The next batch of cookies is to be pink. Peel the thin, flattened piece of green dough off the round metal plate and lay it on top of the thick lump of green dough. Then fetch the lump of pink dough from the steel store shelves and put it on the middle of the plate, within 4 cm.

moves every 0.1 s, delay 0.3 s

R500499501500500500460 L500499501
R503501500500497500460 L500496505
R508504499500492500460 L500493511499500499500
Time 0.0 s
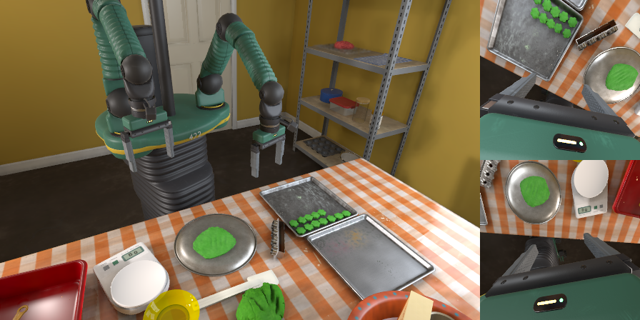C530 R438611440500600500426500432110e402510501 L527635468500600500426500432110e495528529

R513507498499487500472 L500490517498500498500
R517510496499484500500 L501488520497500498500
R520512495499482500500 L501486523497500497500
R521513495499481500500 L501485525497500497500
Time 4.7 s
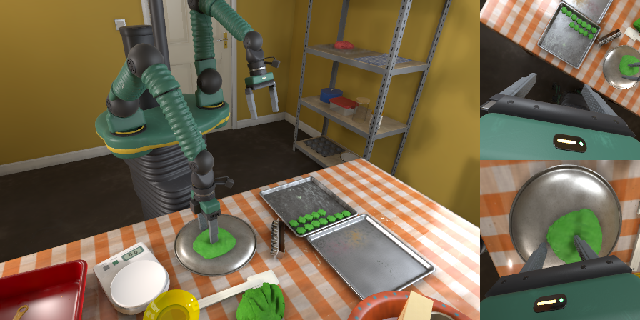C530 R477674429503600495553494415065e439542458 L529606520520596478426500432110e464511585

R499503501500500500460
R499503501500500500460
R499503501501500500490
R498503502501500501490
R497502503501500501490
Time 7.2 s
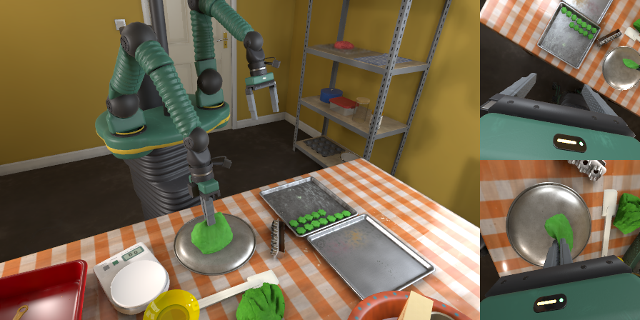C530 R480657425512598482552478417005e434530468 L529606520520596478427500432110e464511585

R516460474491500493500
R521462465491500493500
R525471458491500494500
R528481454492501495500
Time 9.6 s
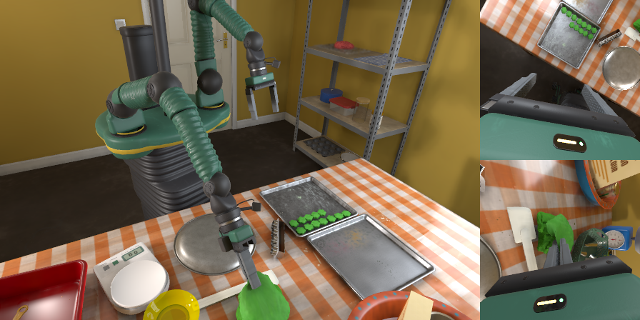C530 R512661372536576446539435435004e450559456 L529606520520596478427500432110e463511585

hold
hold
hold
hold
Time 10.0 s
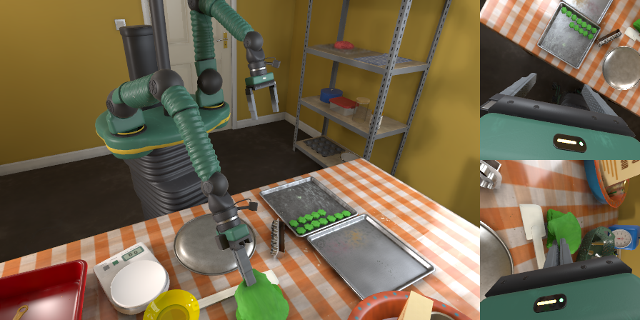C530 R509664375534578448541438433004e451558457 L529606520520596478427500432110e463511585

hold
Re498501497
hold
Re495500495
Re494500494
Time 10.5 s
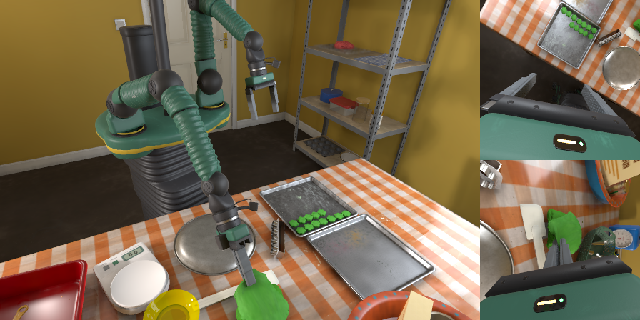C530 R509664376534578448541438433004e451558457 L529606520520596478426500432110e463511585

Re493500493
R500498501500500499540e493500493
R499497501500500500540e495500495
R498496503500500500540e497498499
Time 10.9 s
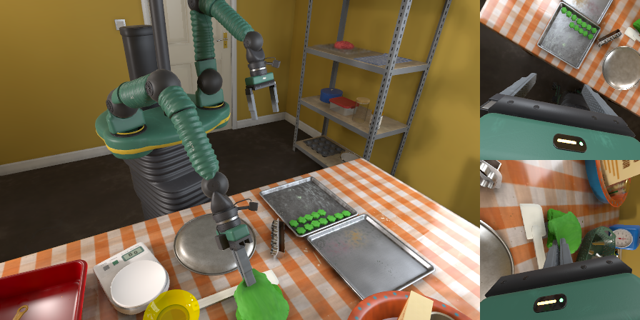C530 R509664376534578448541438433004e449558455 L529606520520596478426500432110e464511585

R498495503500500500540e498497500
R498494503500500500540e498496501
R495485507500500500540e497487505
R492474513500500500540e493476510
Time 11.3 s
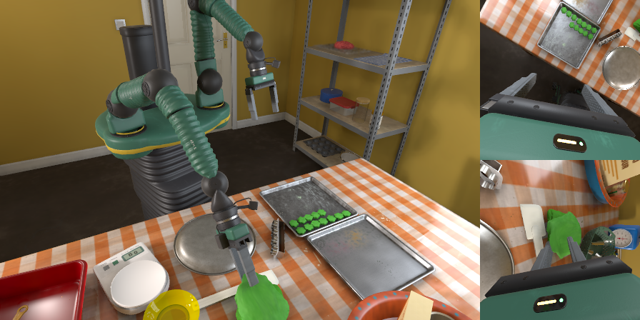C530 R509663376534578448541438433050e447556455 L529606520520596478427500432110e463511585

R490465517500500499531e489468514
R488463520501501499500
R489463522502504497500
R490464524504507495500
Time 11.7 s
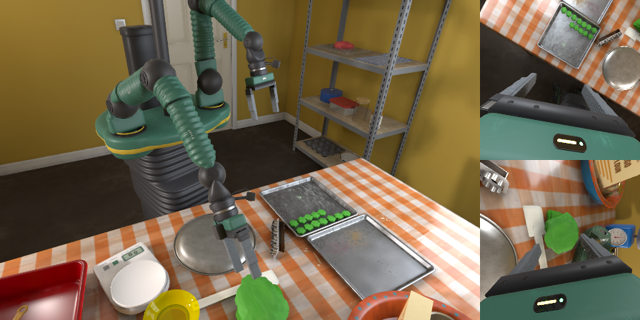C530 R507656379534578448540437433101e446551457 L529606520519596478426500432110e464511585

R492465527505509492500
R493466529507511490500
R494468530508513488500
R494469530508514487500
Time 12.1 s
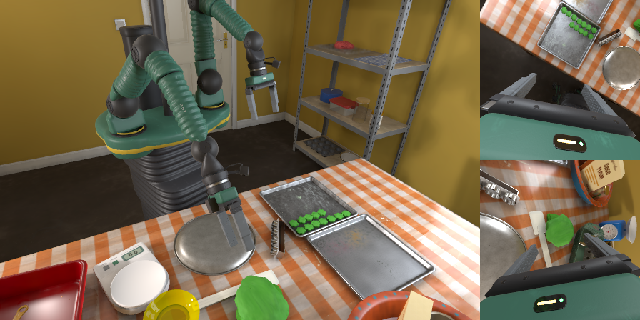C530 R503639389536577448529438428110e439534468 L529606520519596478427500432110e464511585

R495470530508513487500
R496470530508513488500
R495469529508514488500
R495469529508514488500
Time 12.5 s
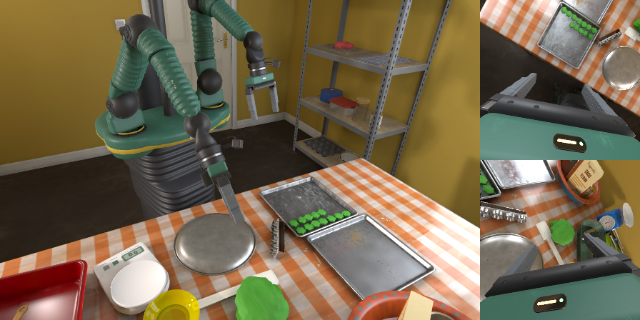C530 R501626401541576449504443418110e432523479 L529606520519596478427500432110e464511585

R495469530508513487500
R495470530508514487500
R495470530508514487500
R495469529508514488500
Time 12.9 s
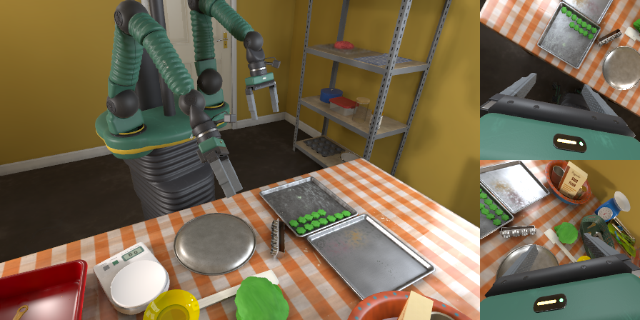C530 R499614413544574449478454414110e423516490 L529606520519596478427500432110e464511585

R494469529508513488500
R494469529508513487500
R495469529508514487500
R495469529508514487500
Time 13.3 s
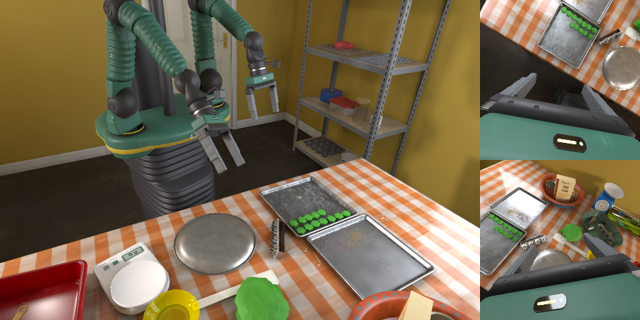C530 R498603423547571448457467416110e415512498 L529606520519596478427500432110e464511585

R495470528508513488500
R495471526507512489500e475500513
R496477521506510491500
R497484515504507494500
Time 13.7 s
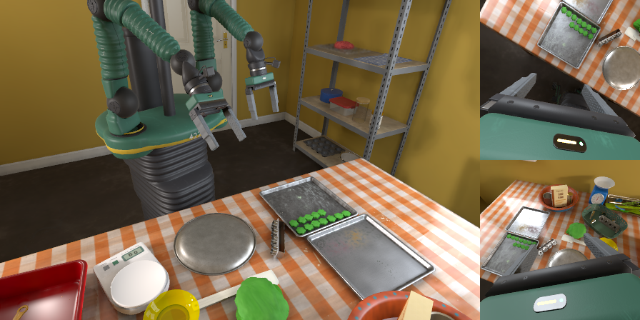C530 R496589436550567446435488425110e398510505 L529606520519596478426500432110e464511585

R499491508503504497500
R499496503
hold
hold
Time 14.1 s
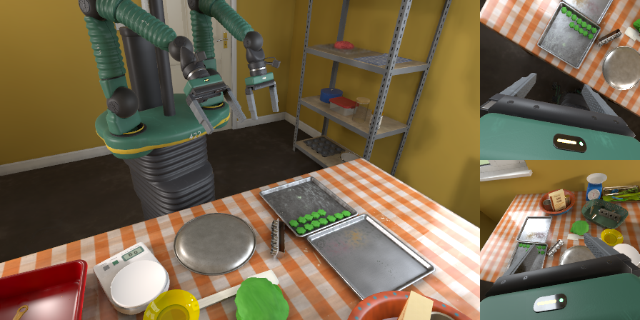C530 R495582443551566444426499432110e392510508 L529606520520596478427500432110e464511585

hold
B500501501
B501504502
B502507504
B503511507
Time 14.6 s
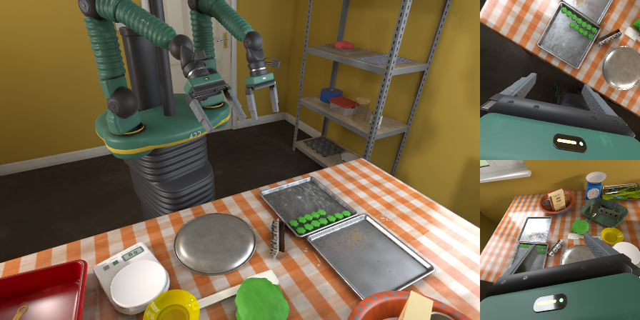C530 R495582443551566445426500432110e392510509 L529606520520596478427500432110e464511585

B504516510
B505520513
B506524515
B507528518
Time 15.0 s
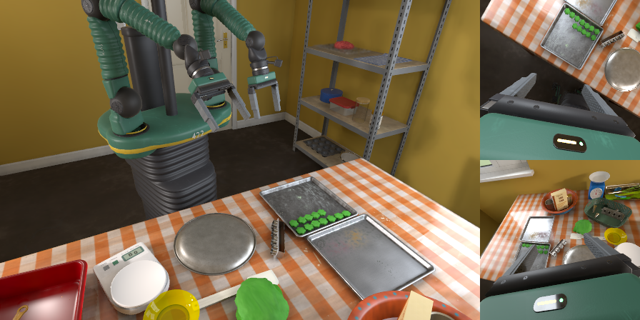C530 R499582445552566446427500431110e395510509 L532606523520596479428500431110e466511587

B508531520
B509534522
B509538524
B510542527
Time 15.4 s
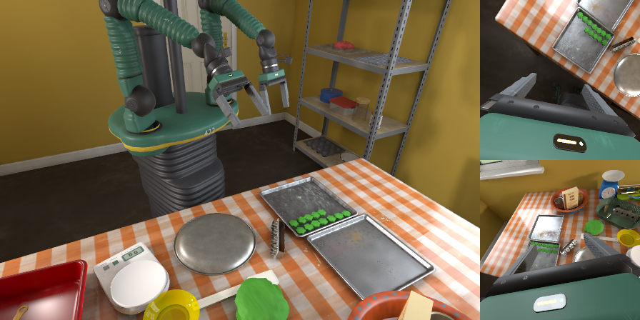C530 R517582457554566449431500427110e410510515 L546606536521596480432500427110e476511596

B511545529
B511548531
B512552533
R500498502 B513555534
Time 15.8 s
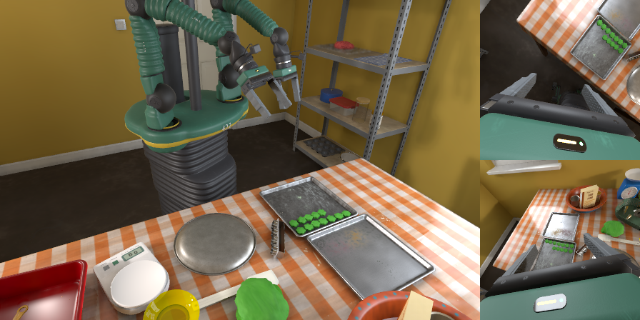C530 R537582471558566453437500423110e424510520 L560606552523596482437500422110e485511605

B513557536
B513559538
B514561539
B515564541
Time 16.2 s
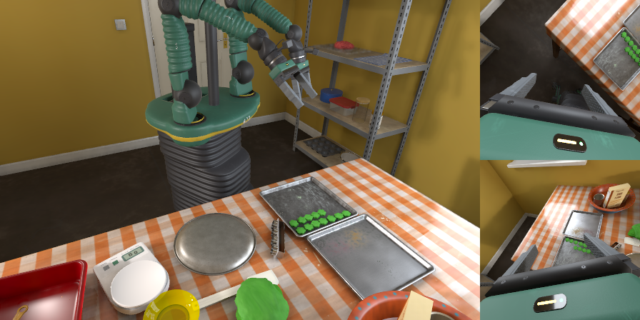C530 R565582495562566459445500417110e447510532 L580606578524596484445500416110e499511623

B515566542
B515568543
B515569544
B516570545
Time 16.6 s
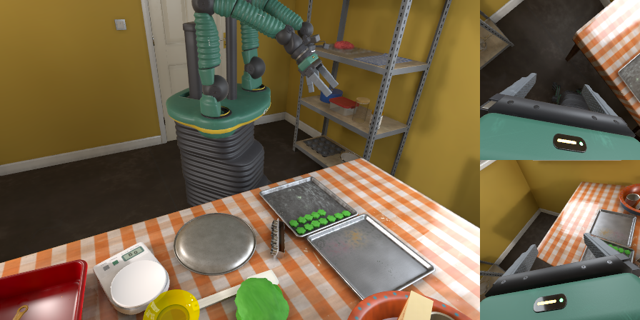C530 R599582531567566468457500410110e479510554 L602606615526596487457500410110e517511652

B516571545
B516572546
B516573546
B516574546
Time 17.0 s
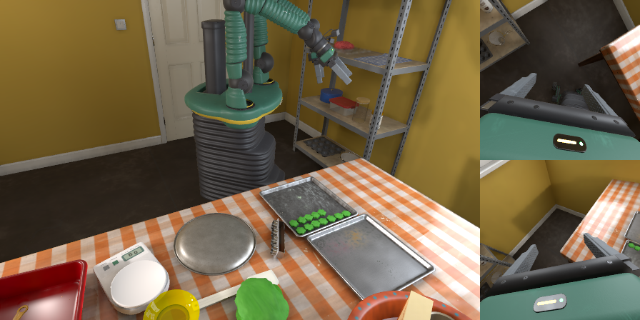C530 R627582572571566477469500405110e505510578 L619606656528596491470500405110e529511680

B516574547
B516573547
B516573547
B516573546
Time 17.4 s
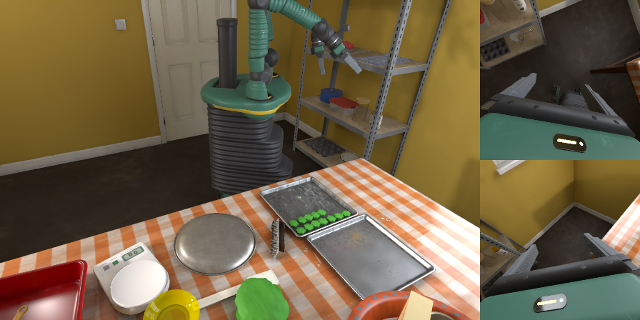C530 R650582618574566487483500401110e529510607 L630606700529596495484500401110e538511711

B516572546
B516571545
B516570544
B515569544
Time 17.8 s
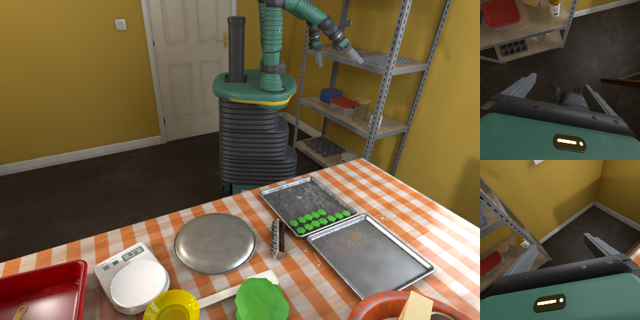C530 R666582666575566498497500400110e548510638 L634606745529596499498500400110e542511743

B515567543
B515565541
B514563540
B514561539
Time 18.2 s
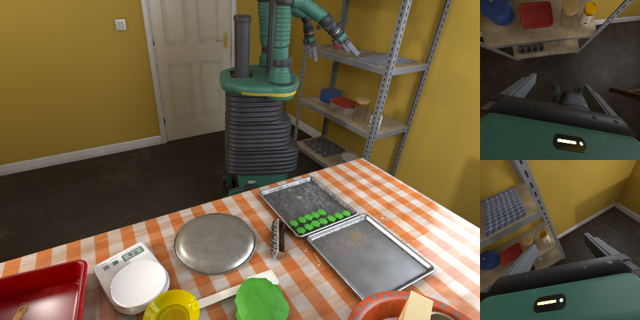C530 R674582708574566507509500400110e558510662 L634606782529596502510500400110e542511766

B514559537
B513556536
B512553534
B511550532
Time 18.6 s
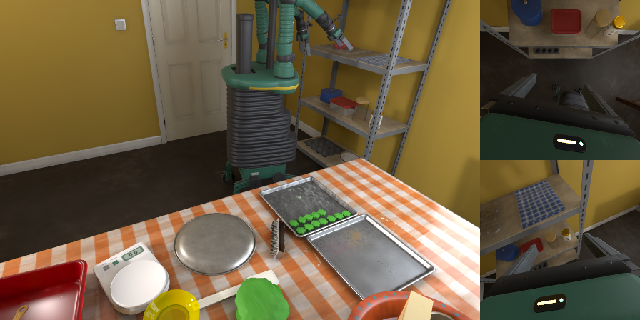C530 R677582757573566517523500403110e570510700 L627606825529596506523499403110e538511800

B511547530
B511544528
B510541526
B509537524
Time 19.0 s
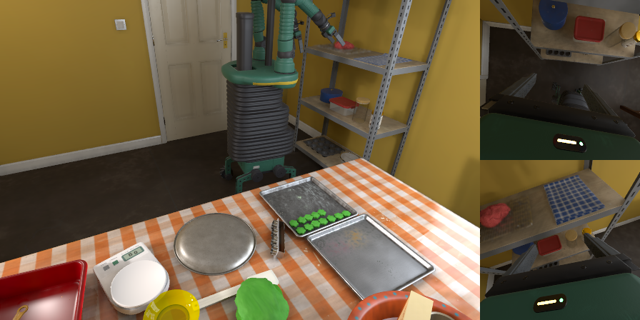C530 R675582793571566524532500405110e574510725 L618606855528596509533499405110e533511821

B508534522
B507530519
B506526517
B506522514
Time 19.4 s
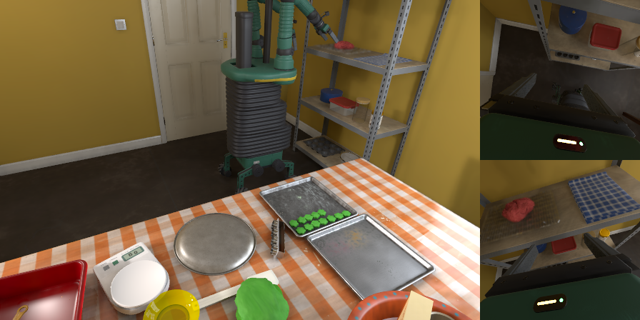C530 R672582820569566529539500408110e576510744 L610606878527596511540499408110e527511837

B505519512
B504515509
B503510507
B502506504
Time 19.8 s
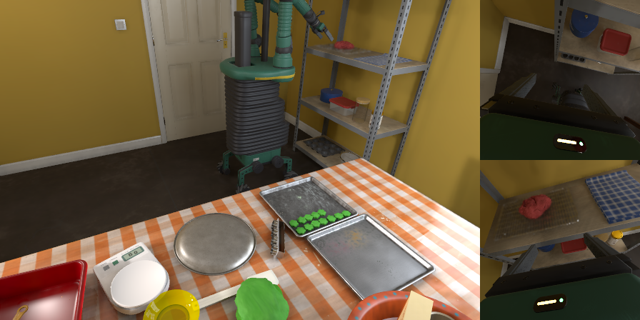C530 R668582834568566532543500410110e576510754 L605606889527596512543499410110e524511845

hold
hold
hold
hold
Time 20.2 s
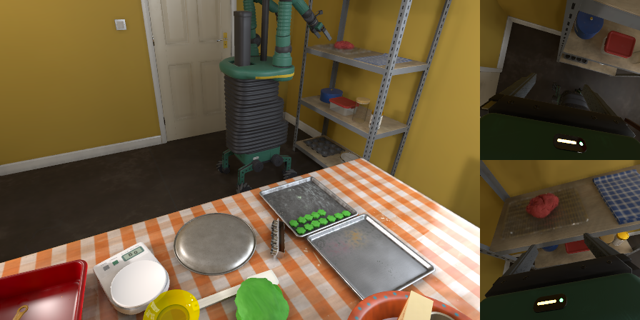C530 R667582840567566533544500410110e576510759 L603606895526596513545499411110e522511849

hold
hold
R508499507500500501500
R519499516499500502500
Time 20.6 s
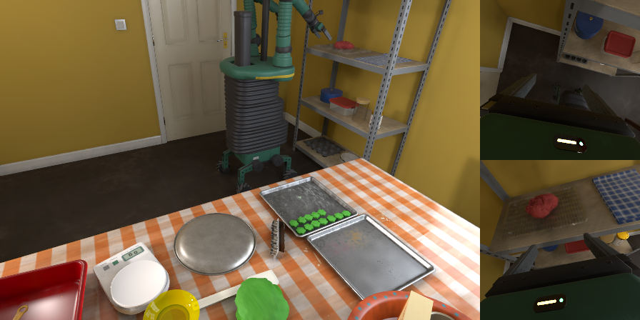C530 R667582840567566533544500410110e576510759 L603606894526596513545500411110e522511849

R529500525498499503500
R534501530498499503500
R537500532499499503500
R537499532499500503500
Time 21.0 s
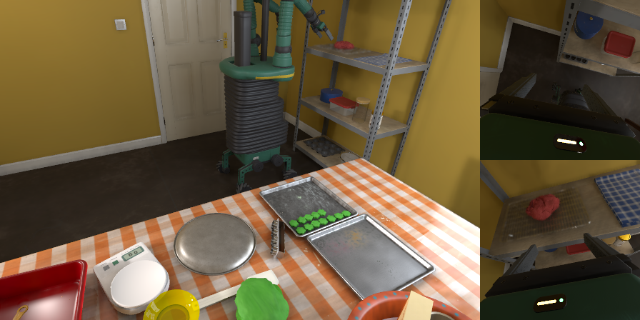C530 R674582846565569532545500411110e582510768 L603606894526596513545500411110e522511849

R537499532499499503500
R537499532499499503500
R536499531499499503500
R533499529499499502500
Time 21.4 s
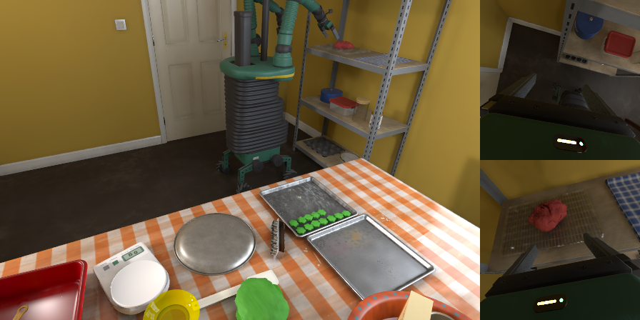C530 R690583860561573531545500411110e595514784 L603606894526596513545500411110e522511849

R525499522499499501500
R517499514500500501500
R508498507
hold
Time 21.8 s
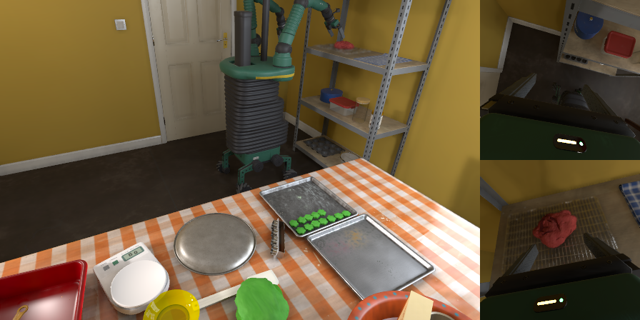C530 R704583872557577530546499411110e609523797 L603606894526596513545500411110e522511849

hold
hold
hold
R508505505
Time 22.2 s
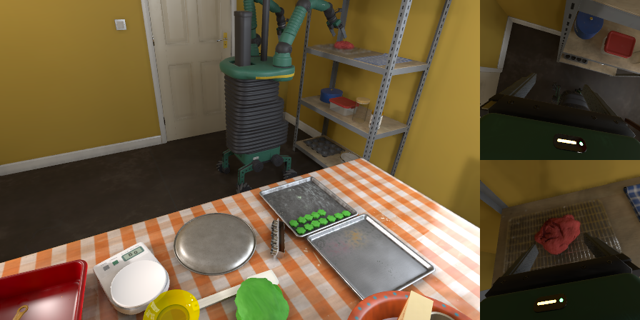C530 R706583874557577530546500411110e611525798 L603606894526596513545500411110e522511849

R516512512
R522518517
R523519518
R518518514
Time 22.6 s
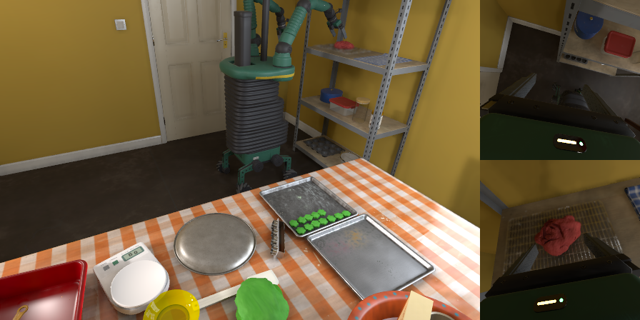C530 R708585875557577530546500411110e612526799 L603606894526596513545500411110e522511849

R512515510
R508513506
R506513503
R504515501
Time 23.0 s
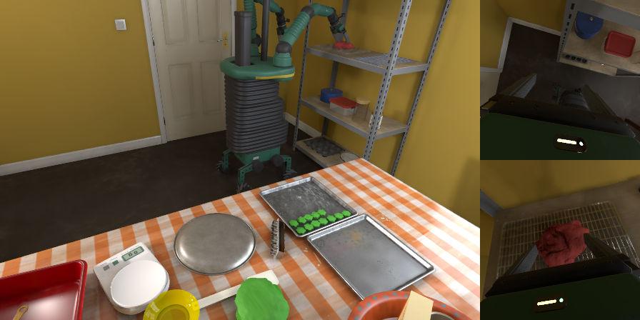C530 R716593882557577530546500411110e621536807 L603606894526596513545500411110e522511849

R503518500
R503520500
R503521500
R502519500499500501500
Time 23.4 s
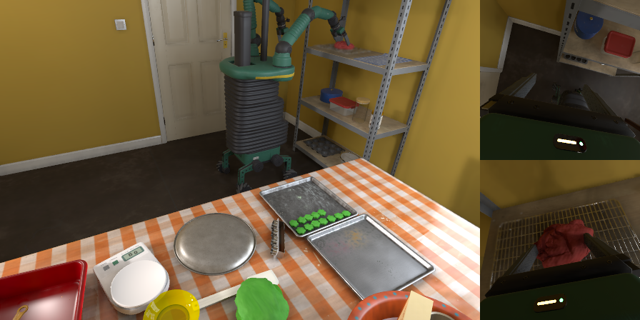C530 R718599884558576530546500411110e623541809 L602606894526596513545500411110e522511849

hold
hold
R502513500
hold
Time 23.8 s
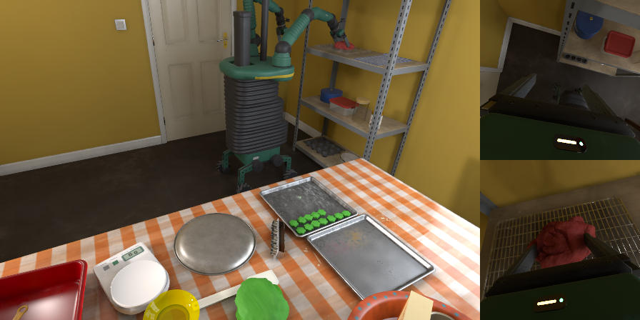C530 R719601884559575531546500411110e623541810 L602606894527596513545500411110e522511849

R502512500499500502490
R502512500499500502490
R501512500499500502490
R501512500499500503490
R501511500499500503490
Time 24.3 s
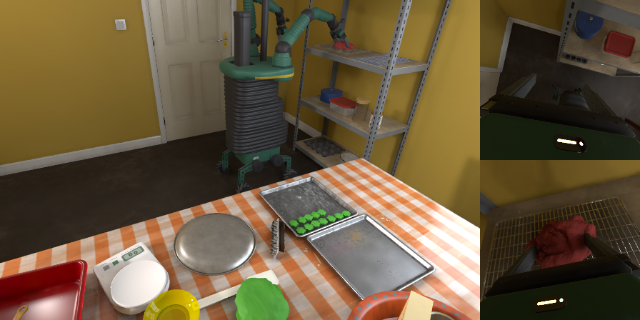C530 R719601884559575530546500411109e623541810 L602606894527596513545500411110e522511849

R501511499499500502490
R501511499499500502490
R501511499499500502490
R501511500499500502490
